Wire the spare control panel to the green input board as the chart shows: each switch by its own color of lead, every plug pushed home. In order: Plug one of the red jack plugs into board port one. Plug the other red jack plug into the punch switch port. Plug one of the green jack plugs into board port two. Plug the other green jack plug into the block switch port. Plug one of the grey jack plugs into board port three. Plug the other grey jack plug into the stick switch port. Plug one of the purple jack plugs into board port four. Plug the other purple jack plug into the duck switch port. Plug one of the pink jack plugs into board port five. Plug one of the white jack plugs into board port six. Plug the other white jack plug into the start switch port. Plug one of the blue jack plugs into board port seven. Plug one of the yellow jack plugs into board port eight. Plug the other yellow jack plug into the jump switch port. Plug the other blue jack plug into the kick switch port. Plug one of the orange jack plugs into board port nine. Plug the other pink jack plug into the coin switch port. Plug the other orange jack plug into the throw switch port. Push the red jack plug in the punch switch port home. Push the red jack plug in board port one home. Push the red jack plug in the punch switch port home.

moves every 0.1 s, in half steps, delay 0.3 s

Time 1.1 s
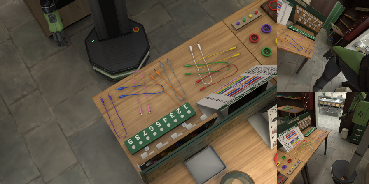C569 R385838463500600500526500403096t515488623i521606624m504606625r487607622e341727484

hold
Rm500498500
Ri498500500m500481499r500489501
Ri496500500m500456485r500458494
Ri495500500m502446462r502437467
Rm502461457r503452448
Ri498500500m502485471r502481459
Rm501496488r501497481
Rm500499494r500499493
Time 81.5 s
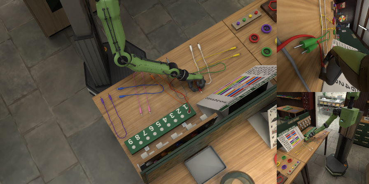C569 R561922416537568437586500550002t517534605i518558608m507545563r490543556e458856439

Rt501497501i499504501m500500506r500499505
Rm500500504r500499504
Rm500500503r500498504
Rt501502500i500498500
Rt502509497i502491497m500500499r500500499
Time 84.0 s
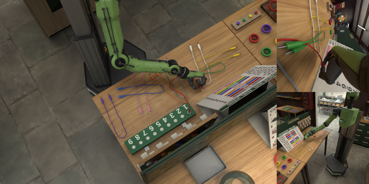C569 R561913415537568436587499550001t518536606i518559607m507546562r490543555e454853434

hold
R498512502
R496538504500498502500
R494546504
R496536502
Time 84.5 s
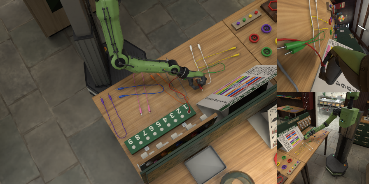C569 R561913415537567436587499550001t518536606i518559607m507546562r490543555e454853434

R500522502
R500516502
R498510500500500500500
R498506500t502510495i502491496m500499501
Rt502512494i502489495
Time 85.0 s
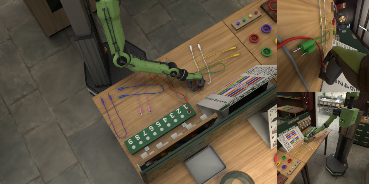C569 R560921416537568437586500551001t518536606i518559607m507546562r490543555e456855438

Rt502514492i502487493
Rt503516491i503485492
R500506496t501509496i501492496
R501506492t501500500i500499500
R503506490t500498500i500502500
Rt500497501i500503500
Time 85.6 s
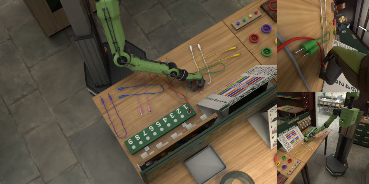C569 R560922416538568437586500551001t517536606i518559607m507545563r490543555e457856439

Rt500496501i499504501
Ri499504501
R500504496i499504501
Rt501497500
Ri500503501
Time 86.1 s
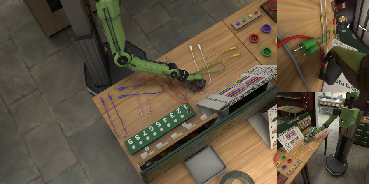C569 R561922415538568437586500551004t517534605i518560606m507545563r490543555e458856439

hold
hold
R500506498t501499501i499502502
R502508498
hold
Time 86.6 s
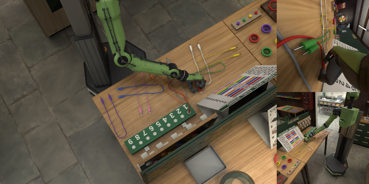C569 R561922415538568437586500551008t517531605i518563606m507545563r490543555e458856439

R500508498500500502500t501500501i499503502
hold
Rt501500501i499503502
Rt501504502i500497502m500499512r500497511
Rt500504501
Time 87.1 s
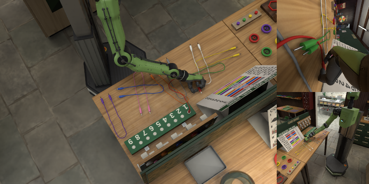C569 R561922415538568437586500551008t517531605i518563607m507545563r490543555e458856439

Ri501496501
Rt501503500i501495500
Ri501495500
Rt501498500i499500500
R496510494t501505496i501494496m500500498r500500499
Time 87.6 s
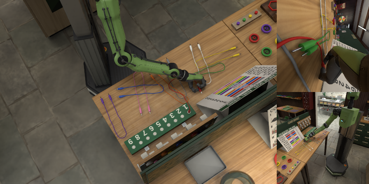C569 R561922415538568437586500551002t517534606i518560608m507544574r490540566e458856439

R496508494t503513492i503487492m500500497r500500497
Rt503518489i504482489m500500497
Rm500500497r500500497
R498504496t503518489m500500497r500500497
Ri504482489m500500497
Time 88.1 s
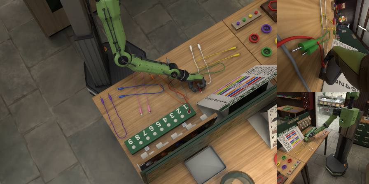C569 R561922415538568437586500551001t517535605i518559606m507544572r490541564e458856439

R498498494m500500497r500500497
R498488494
R500468498500500500500t503517489i504484490m500500497r500501497
R500446502498500498500t502513492i502488493m500500497r500501497
R498450502t502508495i502492496m500500497
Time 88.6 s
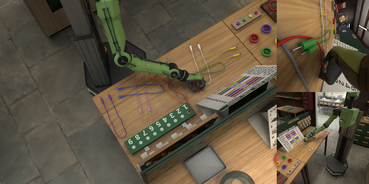C569 R561921414537568436586500550001t517535606i518558607m507544567r490541559e457855438

R498476500t501508495m500500497r500501498
Rm500501498
R502500500r500502499
hold
hold
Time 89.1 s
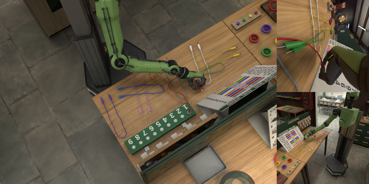C569 R560913414537567436586500550001t517535606i520557607m507544563r490542556e454853433

R488472503491502511500
R474446504481504521500t501506497i500494497
R464434500476506526500
R459436493472506528500
R459436483468506532500t501507496i501493496
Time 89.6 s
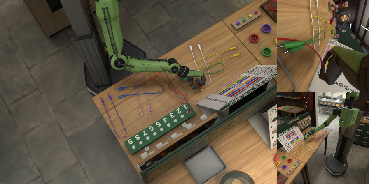C569 R558907415532565431587510549001t517535606i519557607m507545562r490544555e453851431

R458438473464506536500t501509496i501491496
R458438463463506540500t502510495
R459440453461506543500t502511495i502490495
R460444442463506544500
R464446434465506546500
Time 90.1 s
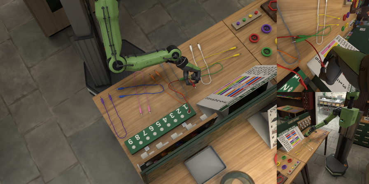C569 R547891410513551415581544538001t517535606i518557608m507545562r490544555e452847426

R467452426467504548500
R469454418469504550500
R472460410473504552500
R476462403477504552500
R477468399481504553500
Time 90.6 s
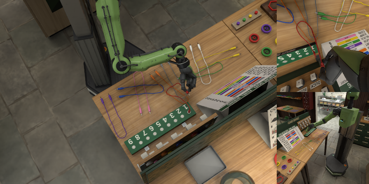C569 R537877393494522403555582515001t518535607i519557608m507545562r490544555e458842421

R479472397487504551500
R482480405493504543500
R485486423498502534500t501510495i502491495
R491492456499500520500
hold
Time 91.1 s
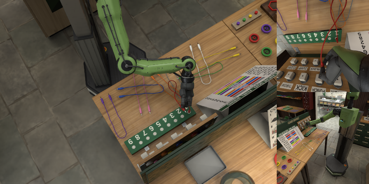C569 R530867367486501401512599499001t518535607i519557608m507545562r490544555e466835418

Rt500508496i500492496
Rt500505497i500495497
Rt500504498i500496498r500499501
Rm500500501
R500500500t501506497i501495497
